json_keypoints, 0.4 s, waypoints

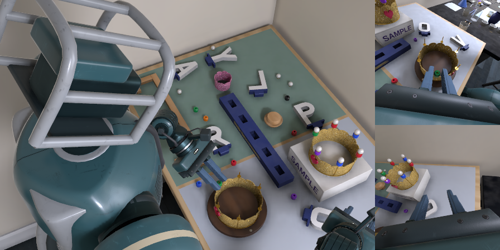R 559 -219 140, 73 35 -59, 43 -90 -1, 47. L 323 35 89, 41 -67 -62, -86 -51 -1, 20. Base. Camera -2 -488 1145, 25 55 -80, 90 -43 -1
{"right": {"points": [471.4, -260.6, 211.3, 544.4, -188.8, 140.4, 572.7, -249.1, 139.8]}, "left": {"points": [274.0, 115.9, 163.5, 306.0, 25.1, 89.2, 340.3, 45.5, 89.8]}, "base": [0.0, 0.0, 0.000]}

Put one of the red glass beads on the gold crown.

{"left": {"points": [274.0, 115.9, 169.0, 301.4, 22.3, 94.7, 344.9, 48.1, 95.4]}}
